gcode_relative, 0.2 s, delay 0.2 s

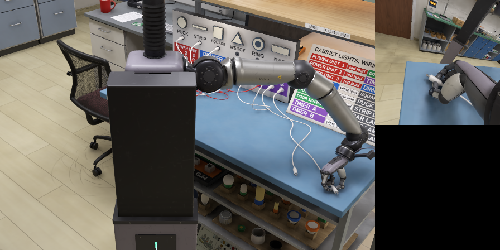R -59 -573 853, -44 -7 -89, -17 99 0, 1, tips 14 29 89, 15 47 91, 6 37 58, -8 34 52. Base. Camera -1185 -74 1796, 85 -2 -52, -2 -100 1

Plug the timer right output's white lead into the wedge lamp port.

G91 G1 X30.4 Y18.9 Z21.3 A0.2 B-0.3 C8.8 S0.2
M100 (middle) 0.1 0.0 -1.5
